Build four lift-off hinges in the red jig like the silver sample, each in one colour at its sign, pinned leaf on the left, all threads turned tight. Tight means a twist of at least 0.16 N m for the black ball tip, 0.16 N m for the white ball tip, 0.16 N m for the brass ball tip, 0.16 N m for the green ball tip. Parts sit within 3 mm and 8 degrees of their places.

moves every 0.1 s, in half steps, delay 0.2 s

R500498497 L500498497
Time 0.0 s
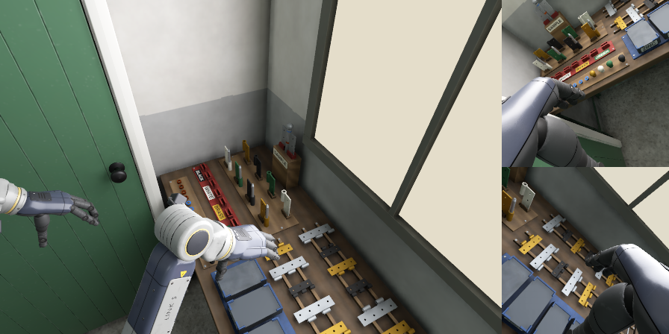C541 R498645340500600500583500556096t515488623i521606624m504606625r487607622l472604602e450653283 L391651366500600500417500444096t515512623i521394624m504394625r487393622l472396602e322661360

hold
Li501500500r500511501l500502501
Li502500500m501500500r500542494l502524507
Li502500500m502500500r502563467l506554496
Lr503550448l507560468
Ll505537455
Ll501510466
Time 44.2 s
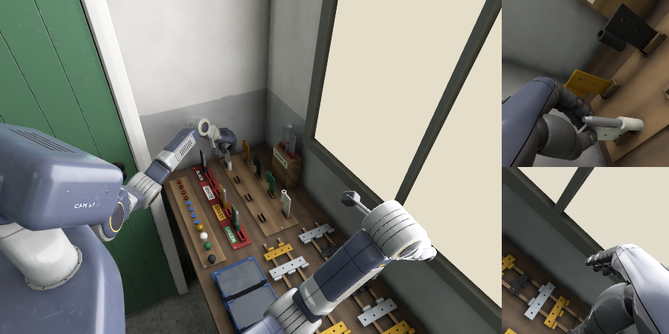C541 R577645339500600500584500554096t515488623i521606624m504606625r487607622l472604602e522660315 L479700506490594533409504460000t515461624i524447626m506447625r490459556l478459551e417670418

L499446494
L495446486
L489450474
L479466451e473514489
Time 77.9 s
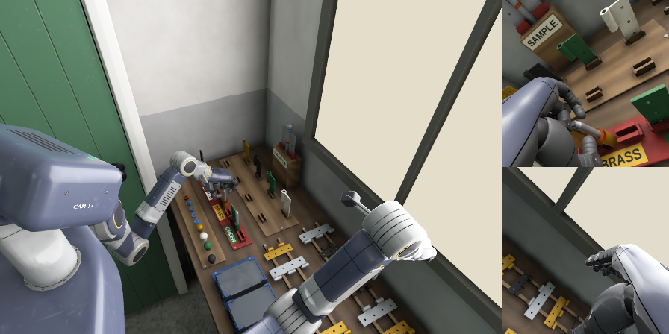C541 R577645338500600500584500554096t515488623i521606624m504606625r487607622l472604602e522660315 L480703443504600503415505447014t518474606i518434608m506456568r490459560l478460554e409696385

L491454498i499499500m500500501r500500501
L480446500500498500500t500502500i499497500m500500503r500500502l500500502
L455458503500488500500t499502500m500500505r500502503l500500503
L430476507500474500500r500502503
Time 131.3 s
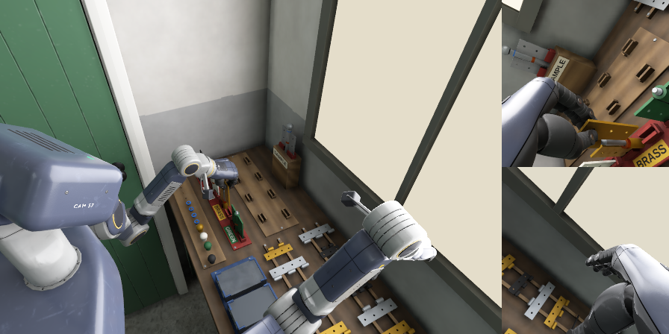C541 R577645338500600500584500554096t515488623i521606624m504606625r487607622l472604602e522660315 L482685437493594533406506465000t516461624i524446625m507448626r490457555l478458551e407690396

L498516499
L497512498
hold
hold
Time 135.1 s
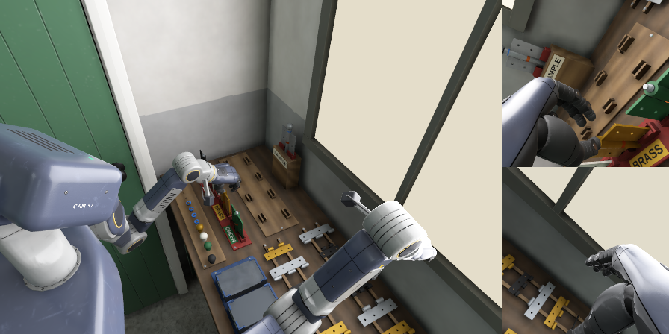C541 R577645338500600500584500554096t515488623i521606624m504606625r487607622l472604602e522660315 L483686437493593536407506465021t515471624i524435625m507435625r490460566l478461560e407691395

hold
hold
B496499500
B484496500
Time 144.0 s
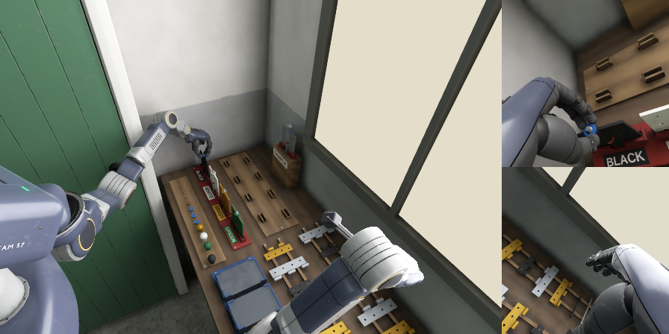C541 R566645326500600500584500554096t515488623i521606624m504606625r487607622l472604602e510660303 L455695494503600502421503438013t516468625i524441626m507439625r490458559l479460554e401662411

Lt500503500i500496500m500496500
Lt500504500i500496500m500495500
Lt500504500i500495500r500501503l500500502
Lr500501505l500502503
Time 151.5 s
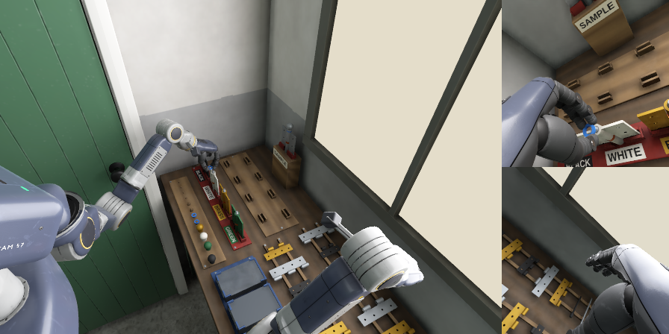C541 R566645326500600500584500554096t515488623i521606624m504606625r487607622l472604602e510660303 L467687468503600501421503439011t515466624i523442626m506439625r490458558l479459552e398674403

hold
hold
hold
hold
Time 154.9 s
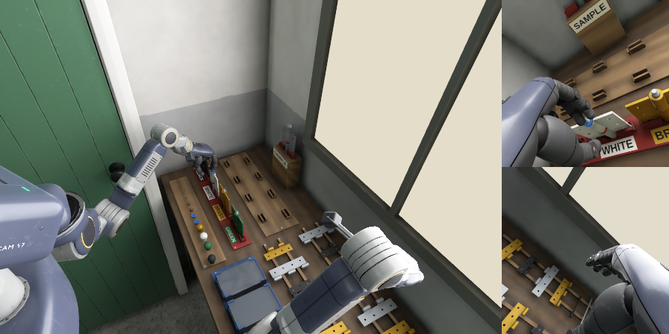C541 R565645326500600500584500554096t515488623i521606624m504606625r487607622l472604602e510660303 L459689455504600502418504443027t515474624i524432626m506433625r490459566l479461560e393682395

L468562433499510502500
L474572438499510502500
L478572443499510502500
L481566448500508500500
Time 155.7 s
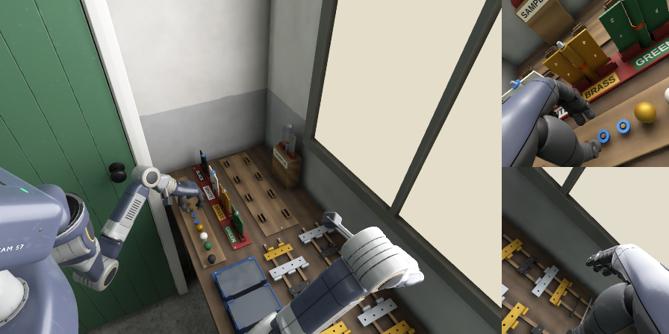C541 R566645326500600500584500554096t515488623i521606624m504606625r487607622l472604602e510660303 L450712434504600502412504452027t515474624i524432626m506433625r490459566l479461560e392698365

hold
hold
hold
L498510499500502500500
L500524500
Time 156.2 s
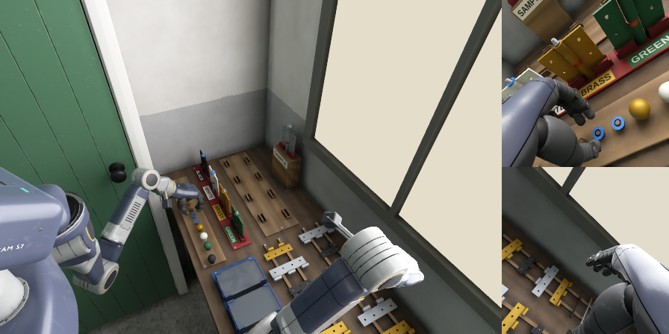C541 R566645326500600500584500554096t515488623i521606624m504606625r487607622l472604602e510660303 L450712434503600502412504452027t515474624i524432626m506433625r490459566l479461560e392699364

L501528498
L500526497
hold
L500504497
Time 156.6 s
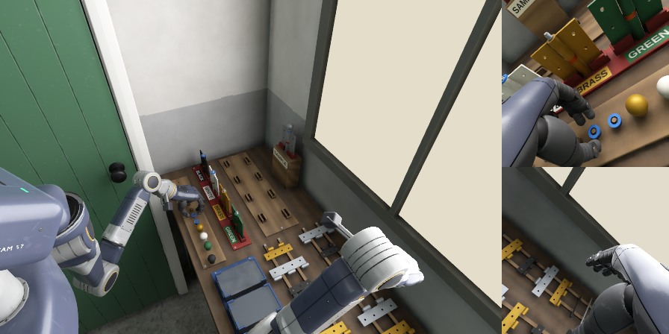C541 R566645326500600500584500554096t515488623i521606624m504606625r487607622l472604602e510660303 L450717434503600501412504453027t515474624i524432626m506433625r490459566l479461560e393700361

hold
Lt500494500i500506500m500505500
L498498499
Lt500495500i500507500m500505500
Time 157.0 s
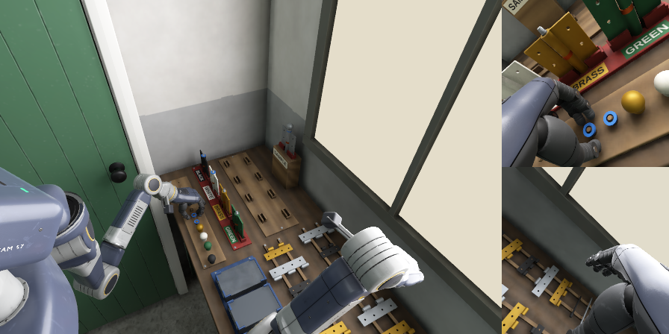C541 R566645326500600500584500554096t515488623i521606624m504606625r487607622l472604602e510660303 L450719434503600502412504453024t515473625i524434626m506434625r490459566l479461560e393700361

Lt500495500i500505500m500505500
Lt500497499i500503499m500502499r500500499l500500499
Lt500493497i499504498m500503498r500500497l500500498
Lt500493498l500500497
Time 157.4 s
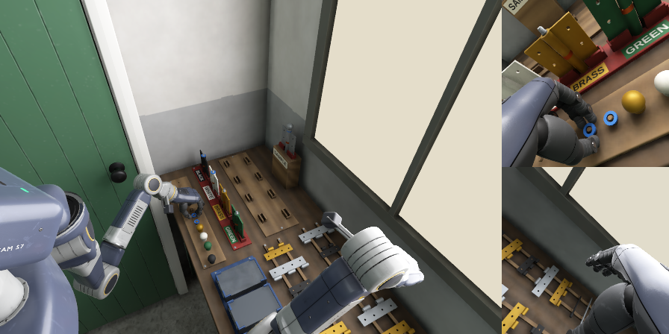C541 R566645326500600500584500554096t515488623i521606624m504606625r487607622l472604602e510660303 L450719434503600502412504453013t515468625i524440626m506439626r490459566l479461560e393700361

Lt501493498m500503499r500500497
Lr500500497l501499497
Lr500500497
Lm500504499r500500497l501499498
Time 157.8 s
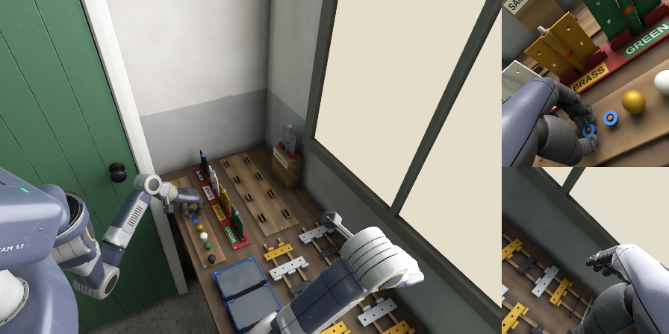C541 R566645326500600500584500554096t515488623i521606624m504606625r487607622l472604602e510660303 L450719434503600502412504453012t515467624i523441625m506439625r490459563l479461557e393700361

Lr500500497l500500498
hold
L500494497
L500484497r500499499l500499499
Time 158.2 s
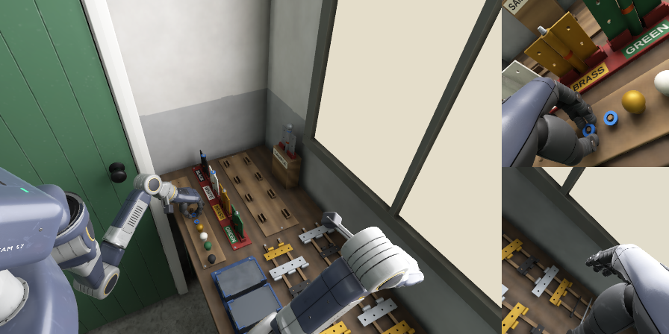C541 R566645326500600500584500554096t515488623i521606624m504606625r487607622l472604602e510660303 L450719434503600502412504453012t515466624i523441625m506439625r490459559l479460554e393700361

L498468499
L498452499e485488529
L509438502500498500500t500494499r500499499e484482548
L524426508
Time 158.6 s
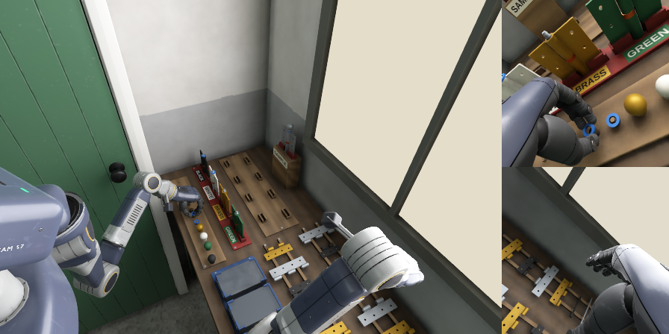C541 R566645326500600500584500554096t515488623i521606624m504606625r487607622l472604602e510660303 L450714434503600502412504453012t515466624i523441625m506439625r490459558l478459552e392698364

L539420515500498500500
L548420519500496500500
L557430521500496500500
L565444517501496498500
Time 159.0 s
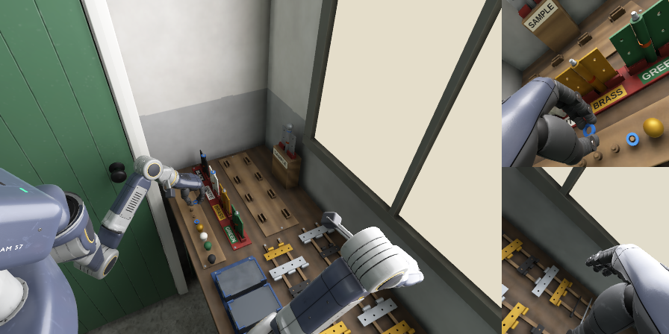C541 R565645326500600500584500554096t515488623i521606624m504606625r487607622l472604602e510660303 L456698437503600502413503451012t515467624i523441625m506439625r490458557l478459552e391691381

L570462513501496498500
L573482510500496500500
L564494508500496500500e531476531
L545498504e520484517
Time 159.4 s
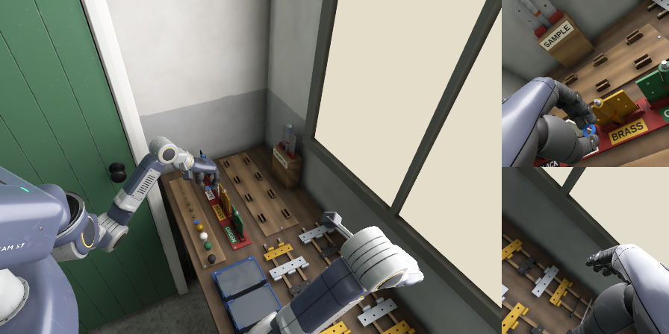C541 R566645326500600500584500554096t515488623i521606624m504606625r487607622l472604602e510660303 L471688441503600502414503449012t515467624i523441625m506439625r490458557l478459552e398684394

L523498500e511494508
L507498498e506500502
hold
hold
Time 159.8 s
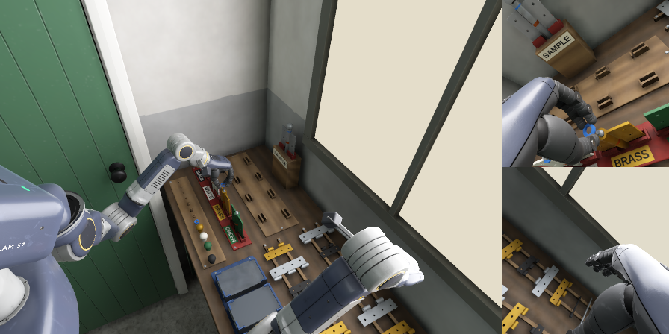C541 R566645326500600500584500554096t515488623i521606624m504606625r487607622l472604602e510660303 L479688443503600501415503448012t515467624i523441625m506439625r490458557l478459552e401681396

hold
hold
L500504497
L500512497
L500518497
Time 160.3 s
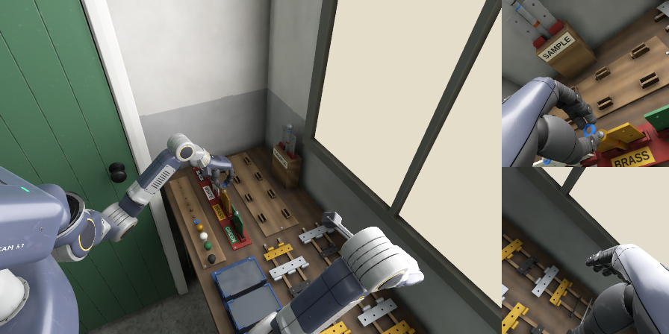C541 R566645326500600500584500554096t515488623i521606624m504606625r487607622l472604602e510660303 L479688443503600502415503448012t515467624i523441625m506439625r490458557l478459552e401682396

L498522496t500493498i500502500
L498522496
L500516497
L500512497
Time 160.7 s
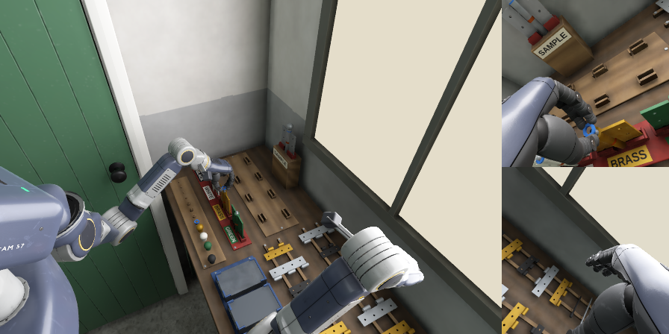C541 R566645326500600500584500554096t515488623i521606624m504606625r487607622l472604602e510660303 L479693442503600502415503448012t515466624i524441625m506439625r490458557l478459552e400684393

L500510497t500495499m500503499
Lt500498500i500501500m500501500
Lt500501500i500499500m500499500
Lt500502500i500497500m500498500
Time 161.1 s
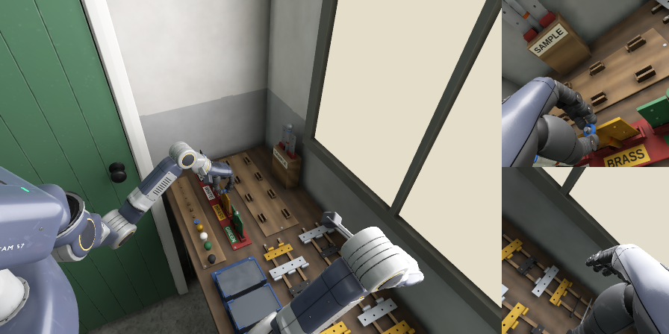C541 R566645326500600500584500554096t515488623i521606624m504606625r487607622l472604602e510660303 L479695443503600501415503448013t515467625i524441626m506439626r490458557l478459552e400685392

Lt500503500i500496500m500497500
Lt500504500i500495500m500496500
Lt500504500i500495500r500501504l500502502
Lm500498500l501502503
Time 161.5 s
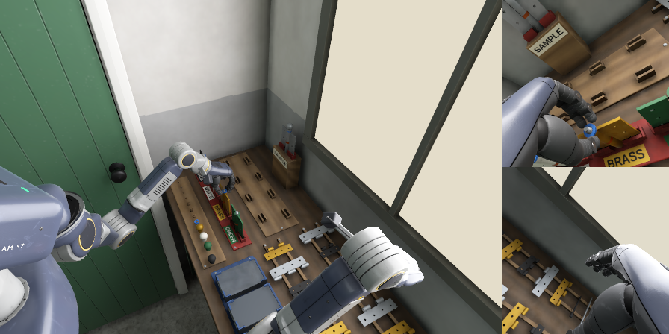C541 R566645326500600500584500554096t515488623i521606624m504606625r487607622l472604602e510660303 L479695442503600502415503448019t515470625i524436626m506436626r490458557l478459552e400685392

Ll500501506
Lr500500502l500500504
Lr500500502
Ll501500502
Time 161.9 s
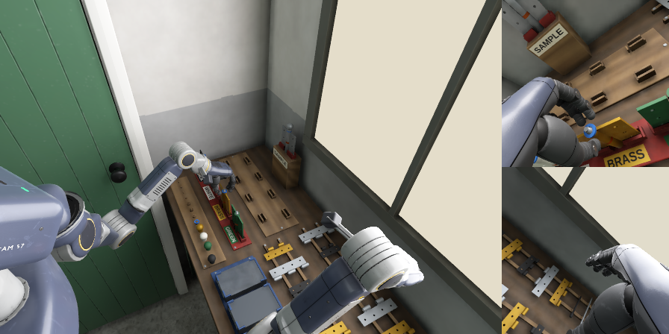C541 R566645326500600500584500554096t515488623i521606624m504606625r487607622l472604602e510660303 L479695442503600502415503448025t515473625i524433626m506434626r490459562l478461558e400685392

Lr500500502
Lr500500502
hold
Lr500500502
L498486496r500501501
L493472492t500501500i500499500m500499500
L476464482501502498500
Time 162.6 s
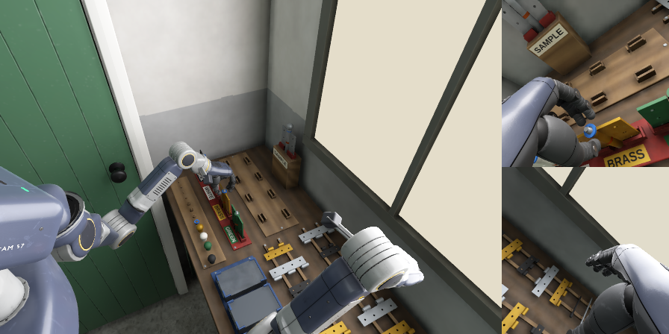C541 R566645326500600500584500554096t515488623i521606624m504606625r487607622l472604602e510660303 L479694442503600502415503448025t515473625i524433626m506434626r490459566l479461560e400685393

L459466469500506500500t500501500
L441486455500508500500e467516475
L427514450500510500500
L431548455500512500500
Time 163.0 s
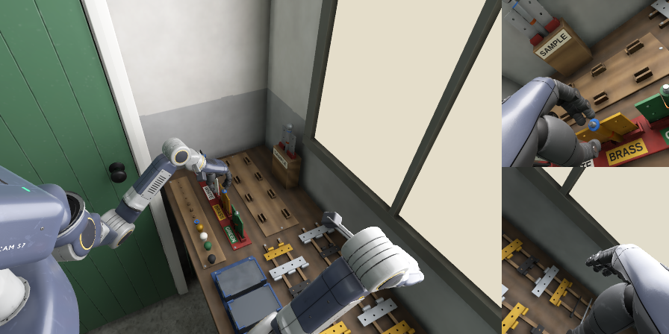C541 R566645326500600500584500554096t515488623i521606624m504606625r487607622l472604602e510660303 L471689437503600502413504451027t515474625i524432626m506433626r490460566l479461560e396686390

L441572465499514502500
L451584473499514502500
L459582479500512500500
L468562483500508500500
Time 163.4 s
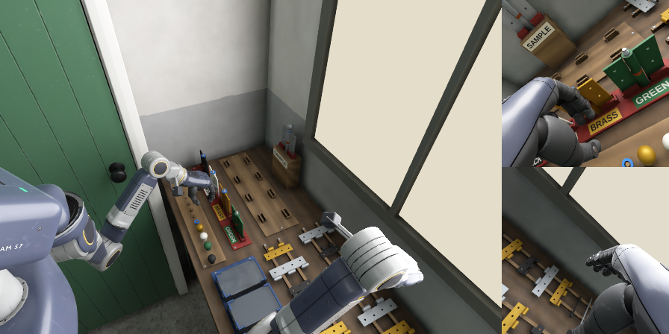C541 R565644326500600500584500554096t515488623i521606624m504606625r487607622l472604602e510660303 L459700429504600502409504458027t515474625i524432626m506433626r490460566l479461560e391696371

L478538489
L489518494499502502500
hold
hold
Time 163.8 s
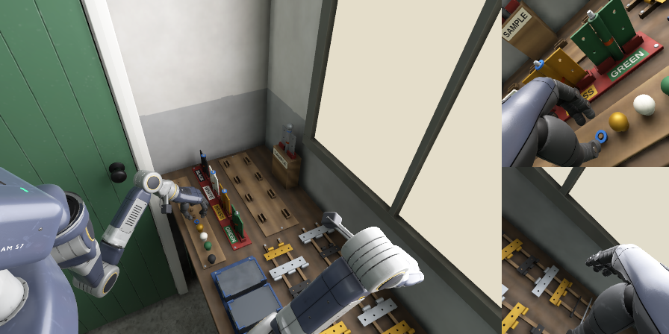C541 R566645326500600500584500554096t515488623i521606624m504606625r487607622l472604602e510660303 L454712426504600501407504462027t515474625i524432626m506433626r490460566l479461560e393699361

hold
L500510497
L498522499
L498528499
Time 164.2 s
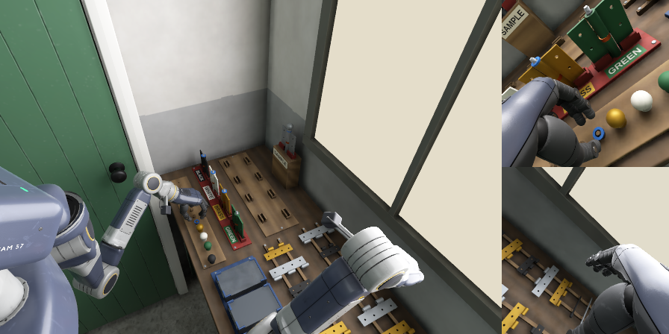C541 R566645326500600500584500554096t515488623i521606624m504606625r487607622l472604602e510660303 L454713426503600501407504463027t515474625i524432626m506433626r490460566l479461560e393700361

L498526499
L500516497
hold
hold
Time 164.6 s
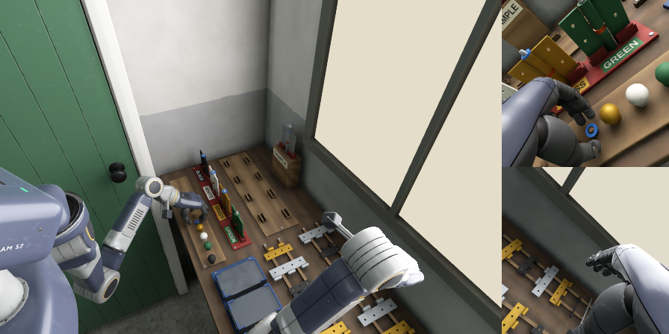C541 R566645326500600500584500554096t515488623i521606624m504606625r487607622l472604602e510660303 L453719427503600501407504463027t515474625i524432626m506433626r490460566l479461560e394700357

Lt500495500i500505500m500505500
Lt500494500i500506500m500506500
Lt500494500i500506500m500506500
Lt500495500i500506500m500505500
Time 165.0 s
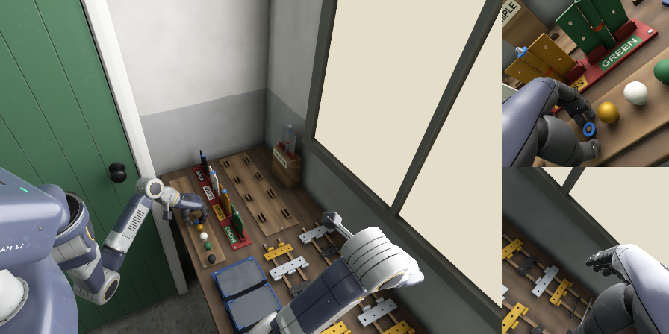C541 R566645326500600500584500554096t515488623i521606624m504606625r487607622l472604602e510660303 L454719427503600501407504463017t515469625i524437626m506438626r490460566l479461560e394700357

Lt501496499i499503499m500503499
Lt501492497i499504498m500504498r500500497l500500497
Lm500503498
Lt500492498i499505499m500503499r500500497
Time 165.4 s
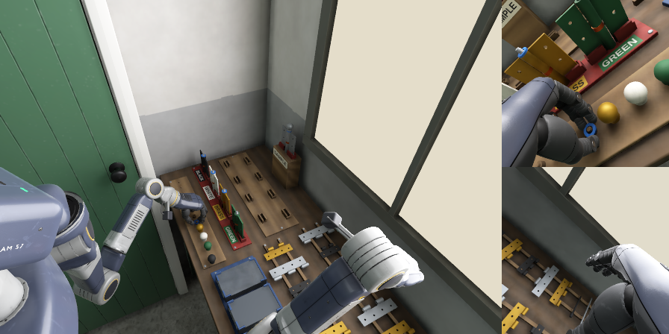C541 R566645326500600500584500554096t515488623i521606624m504606625r487607622l472604602e510660303 L454719427503600501407504463012t515467624i524439625m506441625r491460565l479461559e394700357

Lr500500497l501500498
Ll501499498
Lr500500497l500499498
Ll500500498
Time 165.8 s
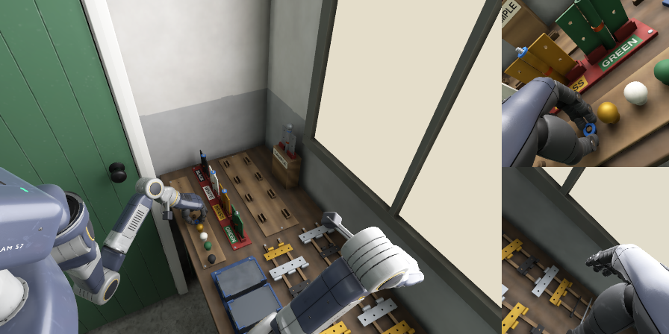C541 R566645326500600500584500554096t515488623i521606624m504606625r487607622l472604602e510660303 L454719427503600501407504463011t515466624i524440626m506441625r491460560l479460555e394700357

hold
Lr499499499l500499498
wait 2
L498500499r500499499
hold
L498498499
hold
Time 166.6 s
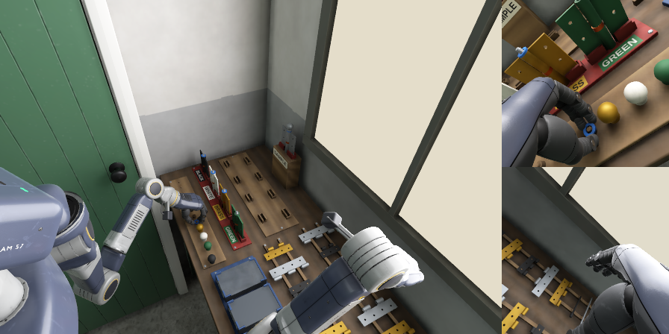C541 R566645326500600500584500554096t515488623i521606624m504606625r487607622l472604602e510660303 L453719427503600501407504463011t515466624i524440626m506441625r490459558l479459552e394700357

hold
L498488499
L500474497
L500454497e484492531
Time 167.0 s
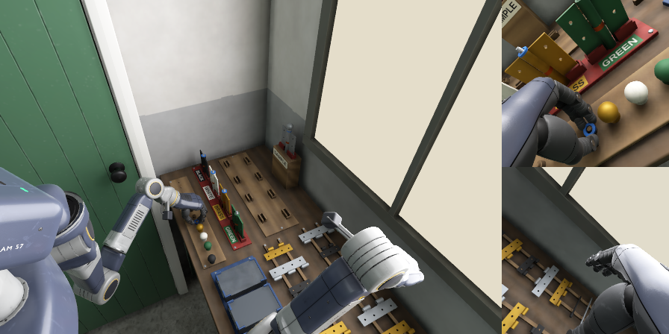C541 R566645326500600500584500554096t515488623i521606624m504606625r487607622l472604602e510660303 L453718427503600501407504463011t515466624i524440626m506441625r490459558l479459552e394700358

L506438495e482486544
L527428488e488482556
L551424479502498501500
L565424474502496501500
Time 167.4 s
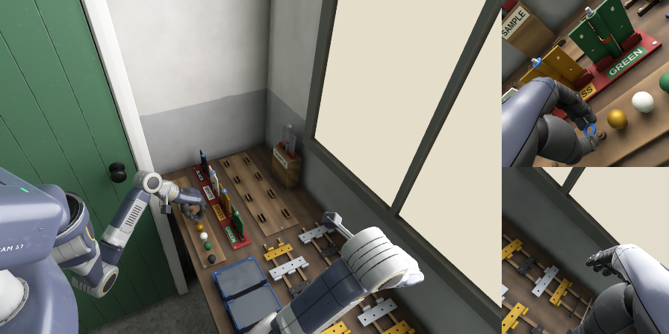C541 R565644326500600500584500554096t515488623i521606624m504606625r487607622l472604602e510660303 L455708426503600501407504463011t515466624i524440626m506441625r490459558l479459552e391698367

L571428473
L576442472500496497500
L581456473
L584476478500496500500
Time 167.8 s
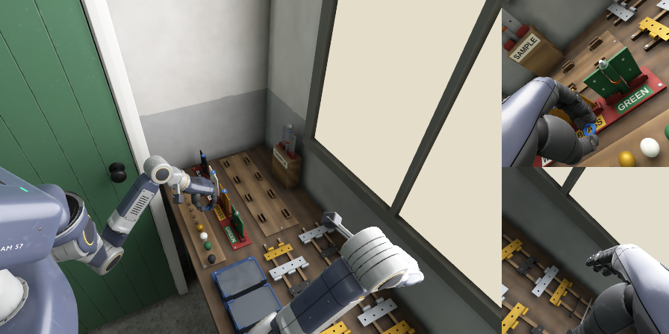C541 R566645326500600500584500554096t515488623i521606624m504606625r487607622l472604602e510660303 L469692421503600502408503461011t515466624i524440626m506441625r490459558l479459552e395691382

L582490482
L564498486
L540500490
L516500495501498498500e507494508
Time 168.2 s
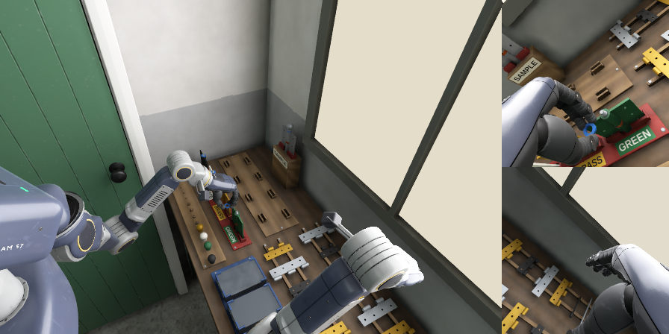C541 R566645326500600500584500554096t515488623i521606624m504606625r487607622l472604602e510660303 L487688417502600502409503459011t515466624i524440626m506441625r490459558l479459552e405686391

L502498497
hold
hold
L500506497
